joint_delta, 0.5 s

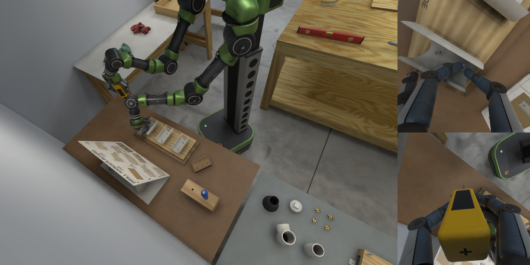R joints -12 37 97 -22 -100 -156, 664 -141 1093, -1 0 -100, -92 39 1, 35, tips 0 -26 144, 12 27 146, -12 27 146. L joints -21 34 67 -35 -91 -111, 659 61 898, -7 -4 -100, 60 80 -7, 41, tips 0 9 145, 12 -10 147, -12 -90 139. Torso joints 642. Base. Camera 565 839 1907, -16 -49 -86, -87 49 -11

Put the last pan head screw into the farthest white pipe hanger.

R500501501500499500485t500532487i500471489m500472490 L500499494500506504485t500498499i500505498m500500501 B500500500
